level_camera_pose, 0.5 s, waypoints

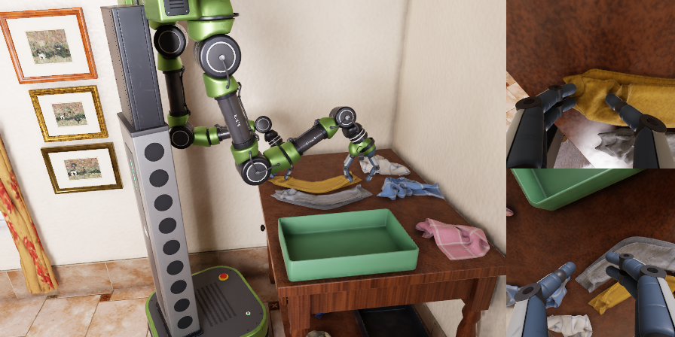R 346 640 1210, 0 100 0, -98 0 19, 43, tips 0 -31 145, 12 30 147, -12 30 146. L 75 757 1487, 0 100 0, 87 0 -49, 42, tips 0 31 146, 12 -29 147, -12 -29 147. Base. Camera 1542, -2 43 90, 100 5 0
R587660553500600500402500519043t500500500i500500500m500500500 L519689622500600500587500451042t500500500i500500500m500500500 B500500500

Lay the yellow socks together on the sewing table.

Rm500501500 L519690622500600500587500451042
